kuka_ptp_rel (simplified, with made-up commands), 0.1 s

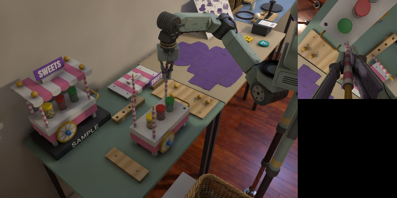R joints 39 112 -65 103 -63 107 -52, 634 134 265, 2 0 -100, 82 57 2, 9. Torso joints 600. Base. Camera 237 963 936, 38 -65 -66, -87 -49 -3

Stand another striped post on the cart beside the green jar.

PTP_REL {A1 1.21, A2 0.28, A3 1.91, A4 3.71, A5 2.15, A6 -0.56, A7 3.17}
GRIP(0.0)
